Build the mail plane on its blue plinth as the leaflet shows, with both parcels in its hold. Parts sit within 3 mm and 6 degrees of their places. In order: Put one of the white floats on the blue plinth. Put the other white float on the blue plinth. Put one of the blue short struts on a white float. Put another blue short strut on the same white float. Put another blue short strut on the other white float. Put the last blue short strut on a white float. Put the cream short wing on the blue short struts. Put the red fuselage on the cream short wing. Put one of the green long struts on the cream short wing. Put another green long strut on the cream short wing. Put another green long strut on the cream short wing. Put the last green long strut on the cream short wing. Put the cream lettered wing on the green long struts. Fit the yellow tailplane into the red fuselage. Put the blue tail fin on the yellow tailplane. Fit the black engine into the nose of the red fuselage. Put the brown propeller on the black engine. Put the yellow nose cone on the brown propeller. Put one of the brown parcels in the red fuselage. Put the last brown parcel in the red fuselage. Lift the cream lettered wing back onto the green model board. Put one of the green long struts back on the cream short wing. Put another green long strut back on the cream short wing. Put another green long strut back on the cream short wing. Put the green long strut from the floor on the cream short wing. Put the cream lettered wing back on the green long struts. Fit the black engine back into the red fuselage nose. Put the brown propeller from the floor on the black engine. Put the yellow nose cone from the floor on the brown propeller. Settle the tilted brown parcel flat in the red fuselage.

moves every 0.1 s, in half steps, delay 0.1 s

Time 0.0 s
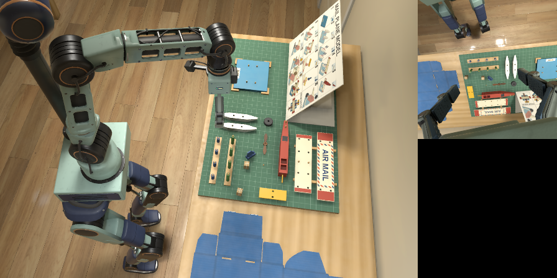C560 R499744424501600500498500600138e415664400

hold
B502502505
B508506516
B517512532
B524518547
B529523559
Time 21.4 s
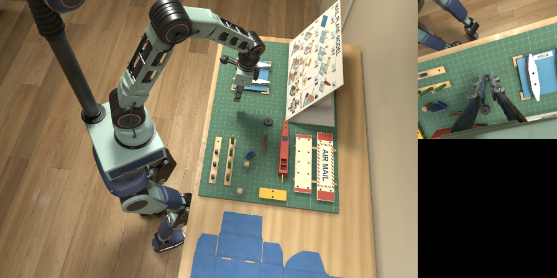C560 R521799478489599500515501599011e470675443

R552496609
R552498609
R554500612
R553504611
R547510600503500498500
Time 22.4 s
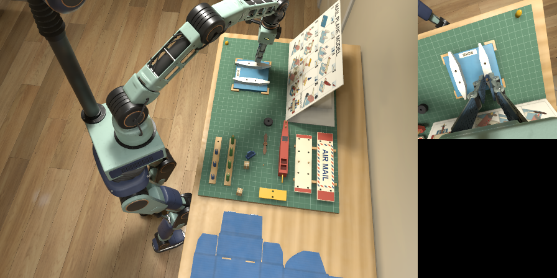C560 R544803527489599501515500599011e490705471

hold
R500498500
hold
hold
R500502500
R500506500
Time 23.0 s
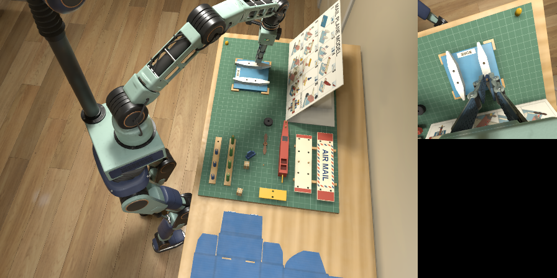C560 R544804527489599502515500599011e490705471

R500510500
R500512500
R499512498
hold
R500502500
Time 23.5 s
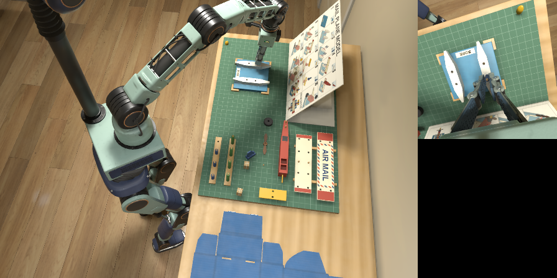C560 R544806527489599502515500599011e491706471

hold
hold
R500500500500498500513
hold
R500500500500500500500
hold
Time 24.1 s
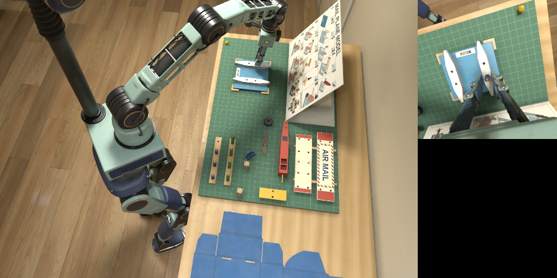C560 R544806527489599502514500599024e491706471

R500490500
R503474501
R501460490
R493456474
R481460446500500500508
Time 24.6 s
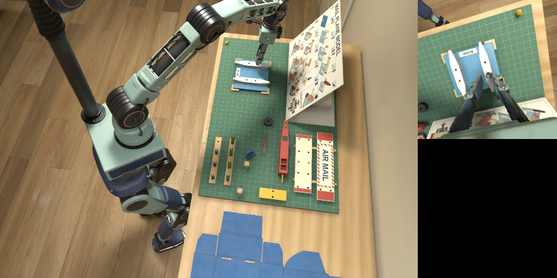C560 R544800526489599502514500599024e490703470

R466470418
R456476393
R452484386
R451492385
R452496386
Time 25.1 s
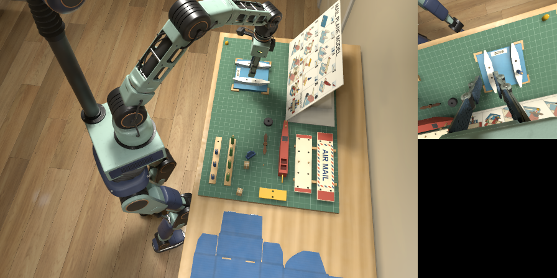C560 R534794500490599502514499599032e480685455

R451498385
R452500386
R451502385
R452504386
R452506386
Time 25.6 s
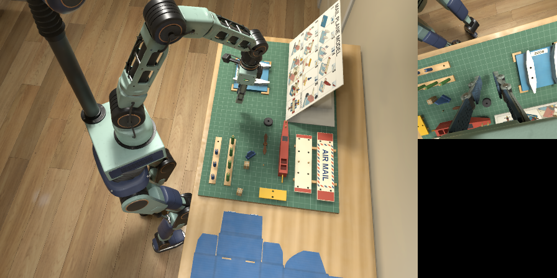C560 R520794468490599502514499599032e465672440

R453508388
R451512385
R452514386
R453518393
R460524403498502501500
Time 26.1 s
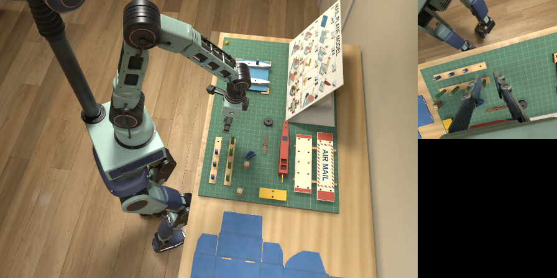C560 R507797437490599503514499599032e452667431

R469528425
R479530457
R490522483
R498510497
R500502500
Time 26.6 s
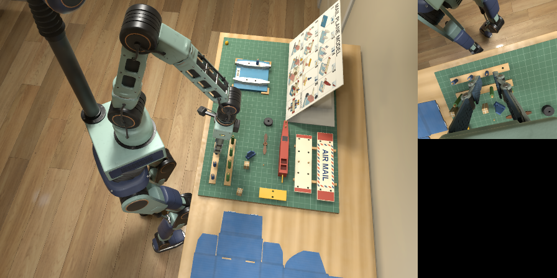C560 R500804423489599502515499599032e452667427

hold
hold
R499524498
R497546499498498501500
R496546500e540514490
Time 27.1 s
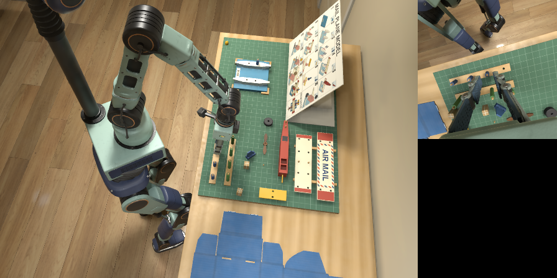C560 R500807423489599502515500599032e454667427

R496530500500500500476
R497516499
hold
R500500500
hold
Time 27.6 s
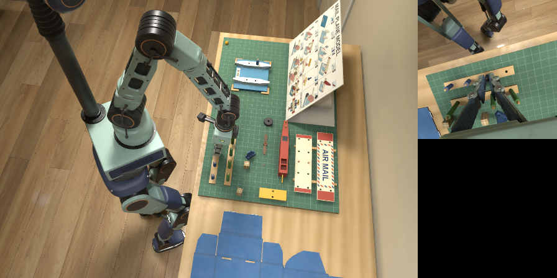C560 R499813423488599501514500599011e461670425

hold
R500498500500500500496
R501484502
R501470506
R508464528
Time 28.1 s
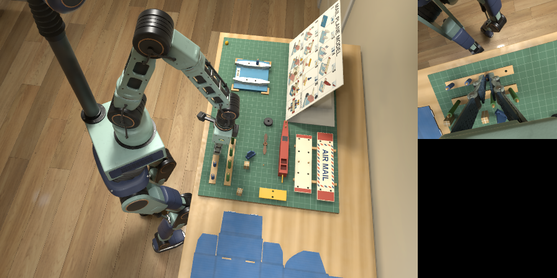C560 R499811423489599501514500599011e459669426

R517466555
R528470581
R535476600
R538480613
R537484615
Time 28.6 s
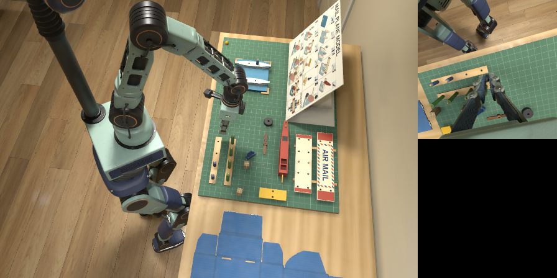C560 R506802443489599501514501599011e456668431

R536488614
R538490613
R538490613
R537492611
R538494613
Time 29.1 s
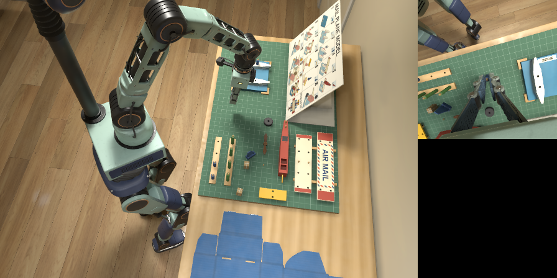C560 R518799478488599501514501599011e467674444

R538496613
R538498613
R539498614
R540502612
R539506610
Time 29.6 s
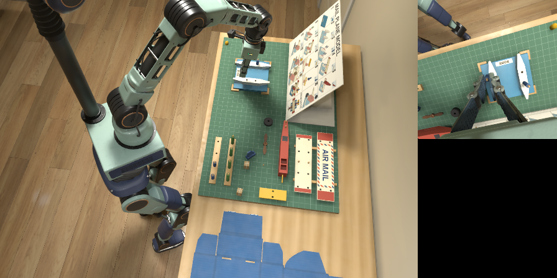C560 R529798510488599501514501599011e479686459

R535512600
R529518583
R521524553
R510526524
R504516507
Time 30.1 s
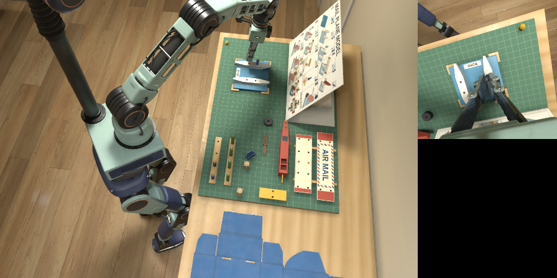C560 R535802528488599501514501599011e485698471

hold
hold
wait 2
R500502500
R502506499502500499500
R502510499
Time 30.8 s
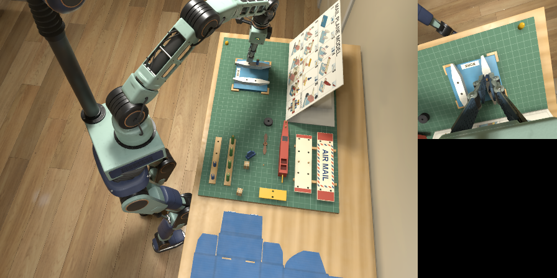C560 R535804529489599502514500599011e486699471

R499510498
R498510501
R500508500
hold
hold
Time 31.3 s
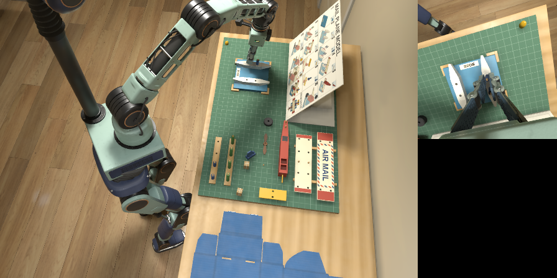C560 R535806528489599502514499599011e486700471

R500500500
hold
R500500500500500500513
hold
hold
hold
